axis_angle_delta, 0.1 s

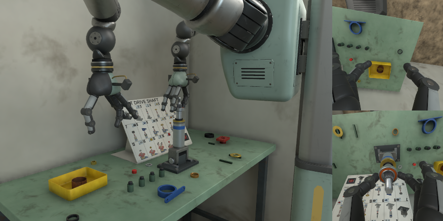R 412 -160 263, 0 1 -100, 15 99 1, 39, tips 0 -28 145, 23 78 145, 0 29 146, -23 77 146. L 415 280 264, -1 -1 -100, 9 100 -1, 74, tips 0 47 145, 23 -103 129, 0 -45 147, -23 -100 132. Base. Camera -104 810 423, 51 -85 -16, -86 -51 0

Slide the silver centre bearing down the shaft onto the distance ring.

right position: 0.0 0.1 -0.4; gripper: 2.5; thumb: 0.0 1.7 -0.5; index: 0.0 0.0 0.0; middle: 0.0 -2.6 -0.9; ring: 0.0 0.0 0.0
left rotation: 1.00 -0.03 -0.07 0.1; gripper: 7.5; thumb: 0.0 0.0 0.0; index: 0.0 0.0 0.0; middle: 0.0 -0.1 0.0; ring: 0.0 -0.3 -0.3
base: 0.0 0.0 0.0
